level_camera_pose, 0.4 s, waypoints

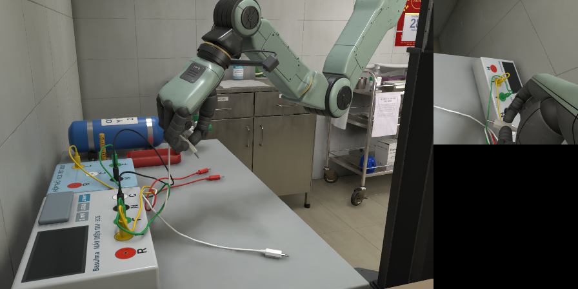R -58 212 686, -15 96 23, -63 9 -77, 0, tips 22 42 128, 25 67 131, 8 54 76, -13 51 68. Base. Camera 385, 0 29 96, 100 0 0
R485553421485596523437509423000t500500500i500500500m500500500r500500500 B500500500

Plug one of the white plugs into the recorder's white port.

R474553420465585540431506428000t503518490i504484490m500500501
